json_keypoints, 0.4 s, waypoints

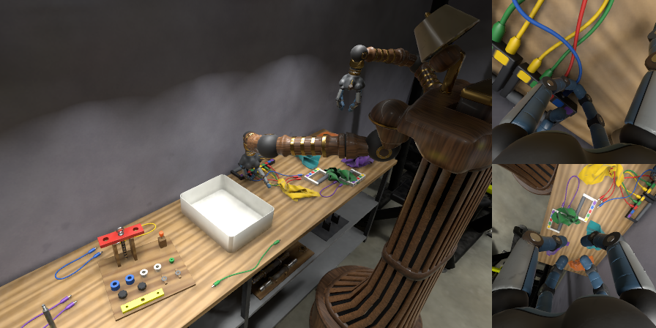R 536 -125 487, 0 0 -100, 98 -20 0, 44, tips 0 -32 178, 31 0 179, 0 31 178, -32 0 179. L 790 299 21, 2 -11 -99, -99 -14 0, 163, tips 0 148 155, 8 2 176, 0 -34 132, -7 4 176. Base. Camera -480 1331 1170, 66 -52 -54, -59 -81 5
{"right": {"points": [535.6, -124.2, 606.5, 504.9, -118.0, 486.4, 567.0, -131.0, 486.7], "thumb": [0.0, -31.7, 178.5], "index": [31.5, -0.1, 178.6], "middle": [0.2, 31.4, 178.5], "ring": [-31.7, -0.1, 178.7]}, "left": {"points": [787.9, 312.0, 140.3, 699.3, 286.2, 21.0, 880.2, 312.4, 21.0], "thumb": [0.0, 148.2, 154.7], "index": [8.5, 1.8, 175.7], "middle": [0.1, -34.2, 132.3], "ring": [-6.7, 4.2, 176.1]}, "base": [0.0, 0.0, 0.000]}

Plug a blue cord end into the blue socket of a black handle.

{"right": {"points": [536.0, -124.1, 606.4, 505.2, -118.0, 486.3, 567.5, -131.0, 486.6], "thumb": [0.0, -31.8, 178.5], "index": [31.3, -0.1, 178.8], "middle": [0.2, 31.5, 178.5], "ring": [-31.8, 0.0, 178.7]}, "left": {"points": [787.0, 311.0, 139.0, 699.2, 284.9, 19.2, 879.9, 311.4, 20.2], "thumb": [0.0, 148.4, 154.5], "index": [-5.5, -3.0, 166.7], "middle": [0.1, -34.3, 132.3], "ring": [9.5, -0.4, 165.2]}, "base": [-0.2, 0.0, 0.001]}
